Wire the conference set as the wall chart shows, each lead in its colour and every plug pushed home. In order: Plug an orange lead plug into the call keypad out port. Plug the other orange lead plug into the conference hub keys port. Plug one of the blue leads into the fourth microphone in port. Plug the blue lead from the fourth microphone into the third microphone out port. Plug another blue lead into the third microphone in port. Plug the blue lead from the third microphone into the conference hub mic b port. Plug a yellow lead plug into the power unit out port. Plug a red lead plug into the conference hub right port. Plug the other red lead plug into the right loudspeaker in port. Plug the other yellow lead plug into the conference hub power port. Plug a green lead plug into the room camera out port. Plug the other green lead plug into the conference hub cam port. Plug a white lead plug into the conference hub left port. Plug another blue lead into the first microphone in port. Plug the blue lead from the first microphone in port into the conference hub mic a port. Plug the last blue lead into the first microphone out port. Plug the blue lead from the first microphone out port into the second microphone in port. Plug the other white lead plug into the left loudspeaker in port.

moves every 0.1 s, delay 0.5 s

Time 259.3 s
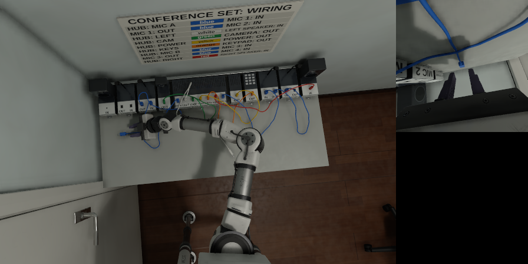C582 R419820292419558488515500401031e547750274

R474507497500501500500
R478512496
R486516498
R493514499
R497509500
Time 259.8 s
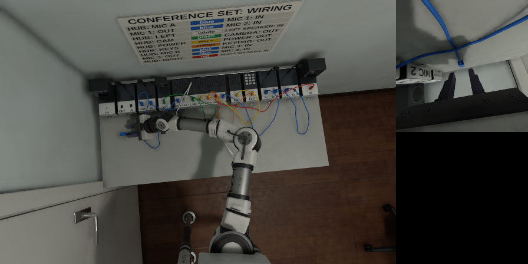C582 R414821291419558488515500401031e542750275

hold
R500501500
R500500500500500500469
hold
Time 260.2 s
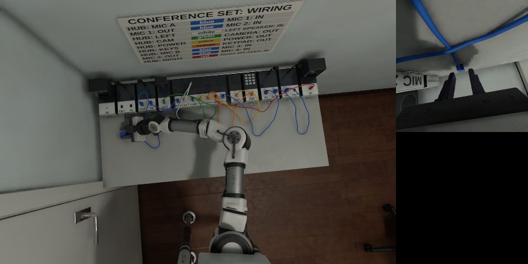C582 R407826290419558488514500401031e535753276

hold
hold
hold
hold
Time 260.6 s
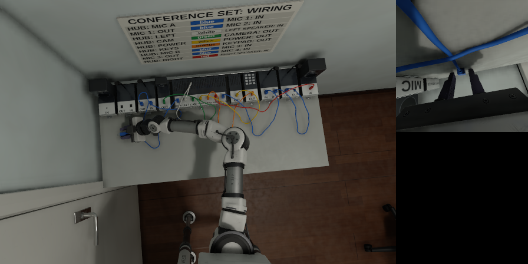C582 R406828290419558489514500401031e534755275

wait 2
R500495500
R500488500501499500500e500486502
R500478501504497500500e500477503
R499470502509494500500e500474503
R499467503516489500500e503475501
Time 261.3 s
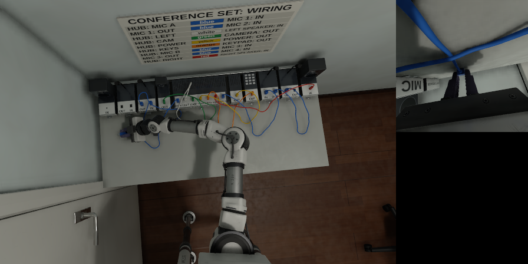C582 R406828290419558489514500401015e534755275

R501469504521485500500
R502473505523483500500
R502477505523483500500
R502477508523483500500
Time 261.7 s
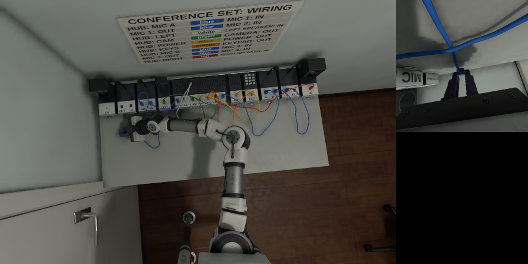C582 R406822290419558489516503401015e534750276

R503479508523482500500
R503481508523481500500
R504483509523481499500e500495500
R504485510522481499500e502494499
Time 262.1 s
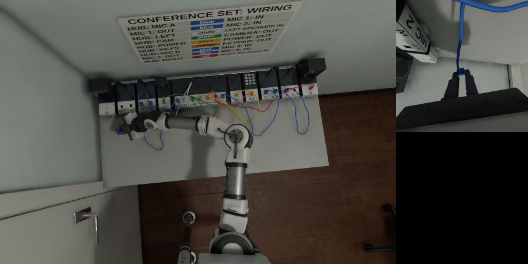C582 R407809292422561489535530411015e535741276

R504485510522481500500e500497500
R505488511522481500500
R505490512522480499500
R505493512521480499500
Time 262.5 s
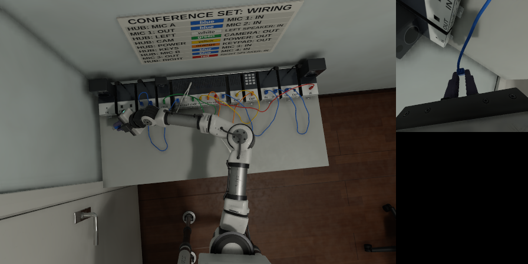C582 R408800295424565491556557440015e537738276

R505494512521480499500
R506496512521480499500e499501500
R506497512521479499500e499502500
R505499513521479499500e498503500
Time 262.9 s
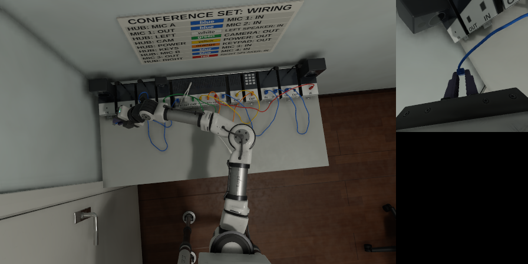C582 R410794300428568492568570480015e537737276

R505502512521479499500e496504501
R505504512521478498500e496504501
R505505512520478498500
R505507512519478498500
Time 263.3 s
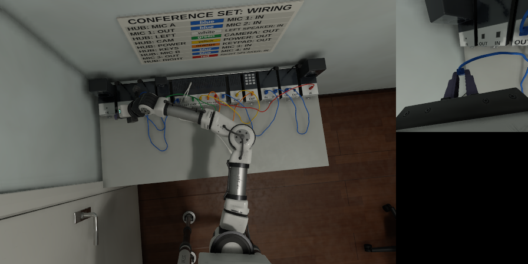C582 R413791306432573493568567529015e537739276

R505509512519478499500
R504512512519478499500e495507500
R504514511520477498500e495504500
R503515510519477498500
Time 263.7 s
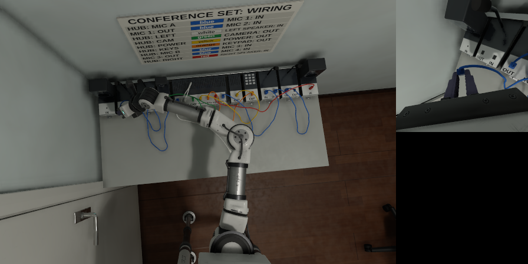C582 R415792311436576494553550568015e535741276

R503518510518478498500
R503522511516481498500
R502526510512485498500
R501526509507491499500e492512499
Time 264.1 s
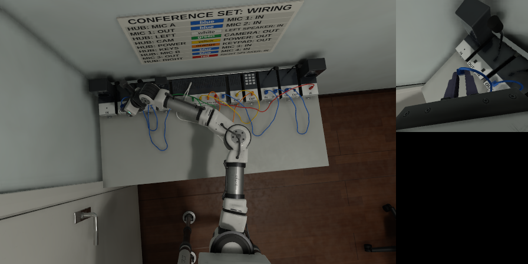C582 R417796317439579495526526593015e533745277

R501524507503496500500e494510499
R501517504
R500510502
R500504501
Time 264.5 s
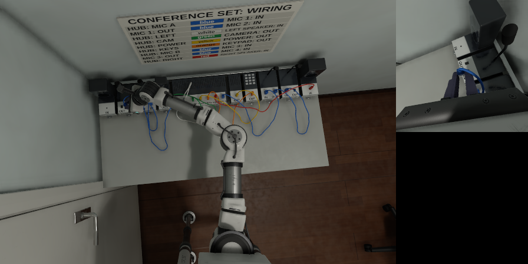C582 R418805321443582497496501600015e529751276

hold
hold
hold
hold
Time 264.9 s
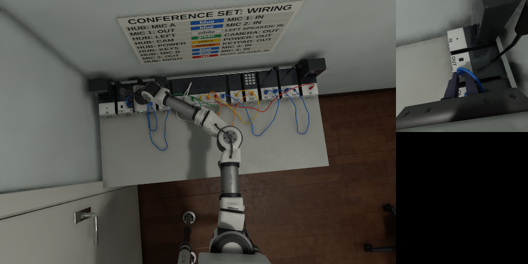C582 R419814323443582497490497599015e528754276

R499501500
R498503501
R498505501
R499506500501500500500
R500506500
R501506500
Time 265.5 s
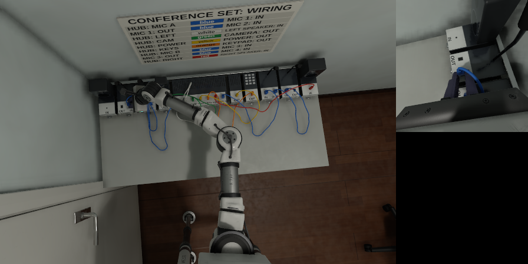C582 R419815323443582497490497599015e527754276

R501509500
R500511500
R500514500
R500516500
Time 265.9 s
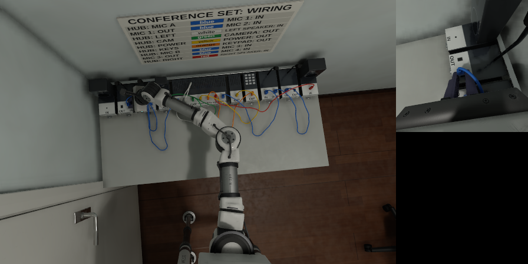C582 R418817323443582498490496599015e527755276

R500519501
R500521501
R499502501500500499500
R498497500500500499500
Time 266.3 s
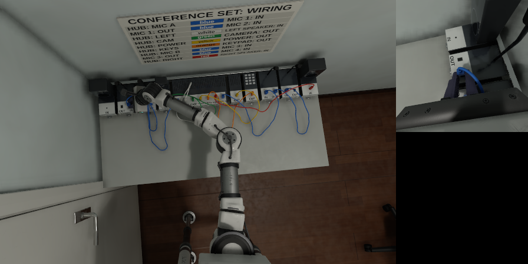C582 R418817323442581498490496599015e527757276

hold
hold
hold
hold
